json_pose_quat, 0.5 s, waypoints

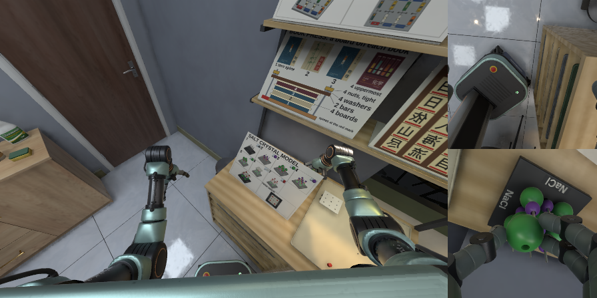R 562 -511 913, 25 -6 -97, 24 97 0, 28, tips 0 -22 145, 12 23 147, -12 23 147. L 475 213 966, 0 0 -100, 73 -68 0, 126, tips 0 75 145, 12 -74 147, -12 -74 147. Base. Camera 132 -5 1619, 65 -3 -76, -4 -100 0
{"right": {"position": [0.562, -0.511, 0.913], "rotation": [0.130, 0.121, 0.984, -0.014], "gripper": 0.028, "thumb": [0.000, -0.022, 0.145], "index": [0.012, 0.023, 0.147], "middle": [-0.012, 0.023, 0.147]}, "left": {"position": [0.475, 0.213, 0.966], "rotation": [0.000, -0.917, -0.398, 0.001], "gripper": 0.126, "thumb": [0.000, 0.075, 0.145], "index": [0.012, -0.074, 0.147], "middle": [-0.012, -0.074, 0.147]}, "base": [0.000, 0.000, 0.000]}

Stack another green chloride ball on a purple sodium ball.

{"right": {"position": [0.601, -0.482, 0.911], "rotation": [0.133, 0.127, 0.983, -0.016], "gripper": 0.013, "thumb": [0.000, -0.016, 0.143], "index": [0.012, 0.018, 0.145], "middle": [-0.012, 0.019, 0.145]}}
